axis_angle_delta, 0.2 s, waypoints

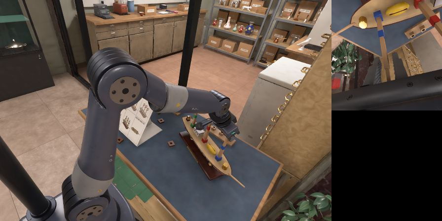R 581 -167 1003, 50 -21 -84, 39 92 0, 25. Base. Camera 18 -305 1506, 59 52 -62, 70 -71 8

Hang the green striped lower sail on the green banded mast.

position: -0.1 0.0 1.3
base: 0.0 0.0 0.0
